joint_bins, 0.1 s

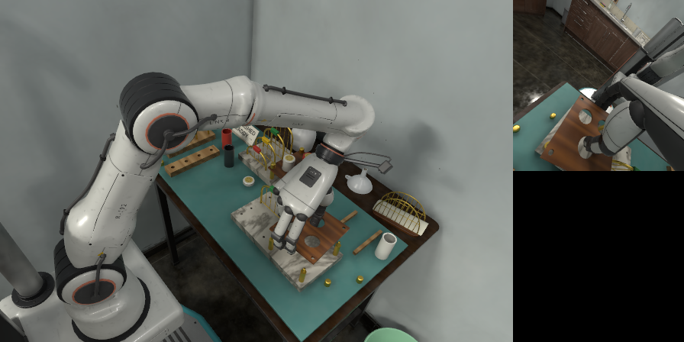R joints 15 24 88 -60 132 114, 481 -185 135, -1 -1 -100, -100 -6 2, 78, tips 22 18 177, 34 117 178, 9 117 178, -14 60 80, -31 59 72. Torso joints 362. Base. Camera 44 -465 808, 51 52 -69, 75 -66 5

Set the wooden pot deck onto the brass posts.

129 130 129 132 125 133 119 128 128 128 128 128 128 128 128 128 128 128 128 128 128 128 128 128 128 128
